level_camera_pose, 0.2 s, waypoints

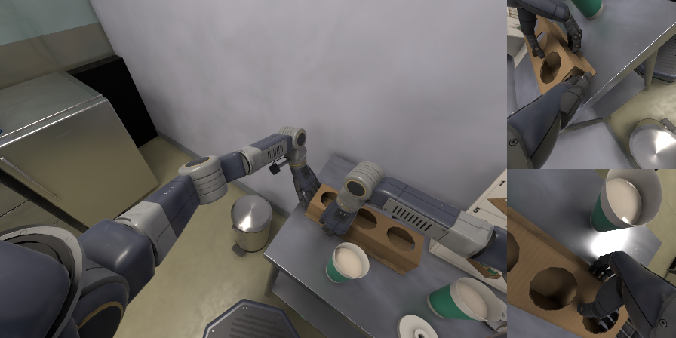R 284 599 295, 36 79 49, -47 61 -64, 63, tips 14 7 124, 21 85 126, 4 85 125, -13 82 122, -27 82 109. L 155 637 428, -16 96 22, -72 -27 64, 33, tips 55 -104 74, 27 -144 97, 5 -159 94, -18 -144 99, -40 -123 85. Base. Camera 649, 0 77 64, 100 0 0
R571650324536579549453561436063t500500500i500500500m500500500r500500500l500500500 L539659357484596522428473564033t500500500i500500500m500500500r500500500l500500500 B500500500

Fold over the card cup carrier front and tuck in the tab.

R572652325537578550453563438049t501510500i500497500m500498500r500499500 L538663357478593528432464565017t499500500i500508507m502532529r501498497
